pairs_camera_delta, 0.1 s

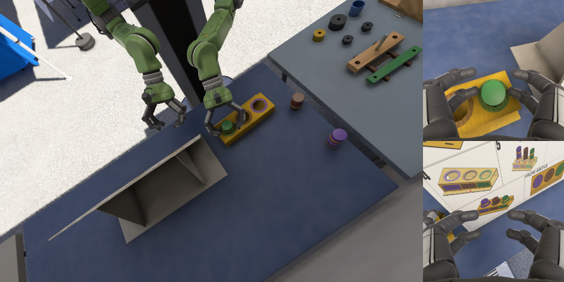R -142 -46 649, 21 89 42, -97 13 20, 42, tips 18 -29 131, 18 29 130, -18 29 131, -18 -29 131. L 59 -35 656, 34 90 28, -94 32 12, 53, tips 18 35 134, 18 -34 135, -18 -33 135, -18 33 135. Base. Camera 655, -23 -36 -90

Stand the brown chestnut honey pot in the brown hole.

R: position x=+0 y=+0 z=+0 grip=+1 thumb thumb_x=+0 thumb_y=-1 thumb_z=+0 index index_x=+0 index_y=+0 index_z=+0 middle middle_x=+0 middle_y=+0 middle_z=+0 ring ring_x=+0 ring_y=+0 ring_z=+0 | L: position x=-3 y=-20 z=-15 rotation rx=+0.4 ry=-0.3 rz=-0.5 grip=+1 thumb thumb_x=+0 thumb_y=+0 thumb_z=+0 middle middle_x=+0 middle_y=-2 middle_z=+0 ring ring_x=+0 ring_y=+2 ring_z=+0 | base forward=+0 left=+0 turn_left=+0.0
